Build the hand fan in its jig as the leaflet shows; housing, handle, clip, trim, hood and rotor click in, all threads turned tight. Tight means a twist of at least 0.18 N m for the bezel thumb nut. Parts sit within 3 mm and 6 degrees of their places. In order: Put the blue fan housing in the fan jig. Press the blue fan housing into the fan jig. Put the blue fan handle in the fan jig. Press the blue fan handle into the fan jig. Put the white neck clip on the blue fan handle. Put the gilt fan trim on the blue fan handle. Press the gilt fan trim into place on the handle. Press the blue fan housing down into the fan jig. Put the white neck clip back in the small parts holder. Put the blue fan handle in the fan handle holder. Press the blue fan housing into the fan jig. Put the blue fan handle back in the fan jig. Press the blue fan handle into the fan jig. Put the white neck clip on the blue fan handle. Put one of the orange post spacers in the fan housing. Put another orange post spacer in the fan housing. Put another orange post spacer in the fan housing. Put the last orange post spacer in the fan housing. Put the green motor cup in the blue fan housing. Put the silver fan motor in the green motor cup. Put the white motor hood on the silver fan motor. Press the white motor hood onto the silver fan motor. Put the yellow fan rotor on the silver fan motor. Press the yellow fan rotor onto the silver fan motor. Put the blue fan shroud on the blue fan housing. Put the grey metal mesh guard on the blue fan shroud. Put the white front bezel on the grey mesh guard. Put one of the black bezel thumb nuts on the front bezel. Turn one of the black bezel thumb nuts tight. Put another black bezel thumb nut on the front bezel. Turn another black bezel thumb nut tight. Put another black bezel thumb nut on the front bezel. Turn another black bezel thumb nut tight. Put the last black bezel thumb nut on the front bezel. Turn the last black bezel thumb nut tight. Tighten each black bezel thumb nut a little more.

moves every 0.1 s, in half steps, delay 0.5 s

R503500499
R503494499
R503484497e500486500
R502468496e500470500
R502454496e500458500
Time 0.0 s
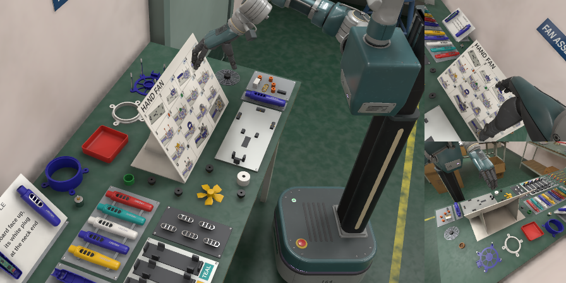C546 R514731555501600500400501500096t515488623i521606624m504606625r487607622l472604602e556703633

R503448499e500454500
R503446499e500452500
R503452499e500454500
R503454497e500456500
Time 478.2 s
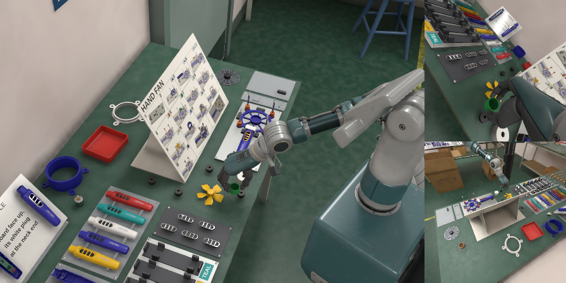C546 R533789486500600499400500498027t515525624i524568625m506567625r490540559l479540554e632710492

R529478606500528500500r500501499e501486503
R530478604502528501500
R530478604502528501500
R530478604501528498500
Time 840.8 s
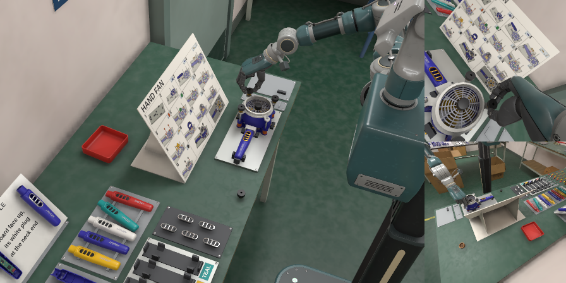C546 R549777583500600500400500506017t515531624i524564625m506562625r490543556l478542551e645691570

R501498498500586500500e456508512
R501498498500600500500
R501498498500606500500
R501498498500608500500e414518509
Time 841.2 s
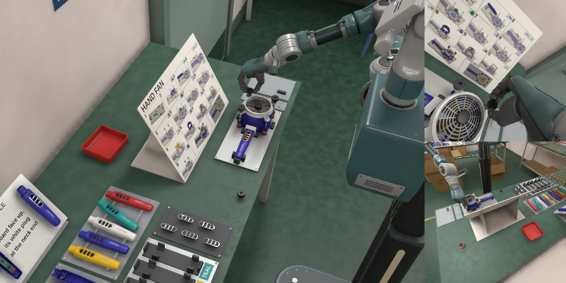C546 R549777583500600500410500543017t515531624i524564625m506562625r490543556l478542551e645691570

R501498498500608500500
R501498498501606498500
R502498496500600500500t504514496e420518495
R502498496500586500500
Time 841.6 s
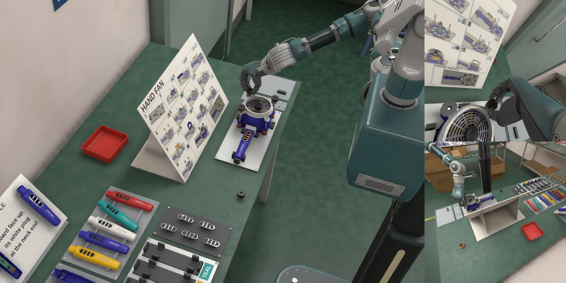C546 R549777583500600500448500586017t515531624i524563625m506562625r490543556l478542551e637693572

R501496498498564499500
R501498498498542499500
R501498498500520500500
hold
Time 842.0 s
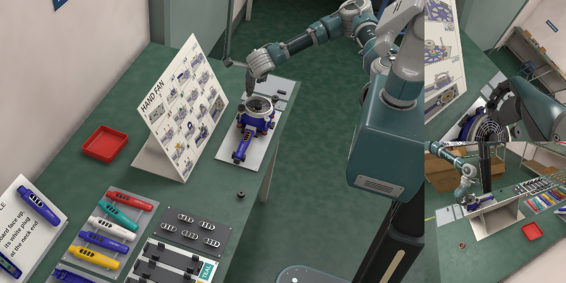C546 R549777583499600500521500598017t514530624i524563625m506562625r490543556l478542551e619698573

hold
R501498498500500500500t502509498i499495499m500497499
Rt500502500i500499500m500499500
Rt500499500i500501500m500501500
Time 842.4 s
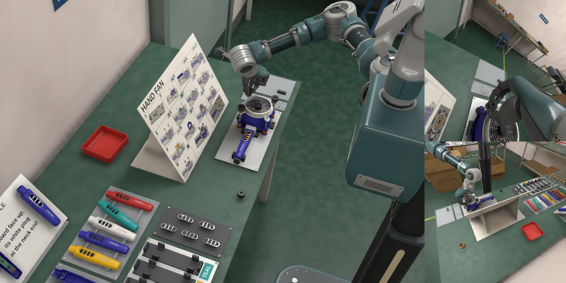C546 R549777583500600500564500577017t515530624i524563625m506562625r490543556l478542551e609700572

Rt500499500i500501500m500502500
Rt500498500i500502500m500502500
R502498496t500498500i500503500m500503500
Rt501497500i500503500m500503500
Rt501498500m500504500r500499502l500499501
Rt500499500r500496504l501497503
Ri499501500r500499505l500499504
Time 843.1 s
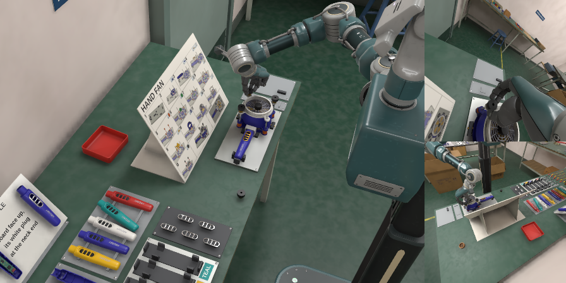C546 R549777583500600500566500575022t515528624i524565626m506564626r490543556l478542551e609700572

R501498498500496500500r500499503l500499503
R501496498500482500500r500501504l500501504
R501494498500464500500l501499504
R501494498500440500500r500501503l501499504
R503496499500418500500r500500502e558482507
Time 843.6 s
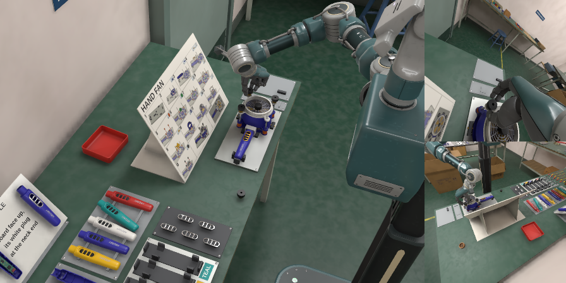C546 R549777582500600500566500575028t515525624i524568626m506568626r490542558l478541552e609700572

R503498497502404501500
R503498497502398501500r500499501
R502500496500394500500r500499501
R501500498500392500500
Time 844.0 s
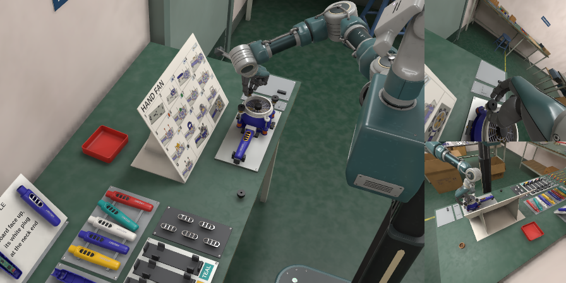C546 R549777583500600500556500583029t515525624i524568626m506568626r490541563l478540557e611700572

R501500498500392500500
R503498499499398502500
R502498501499414502500
R500498500499430502500
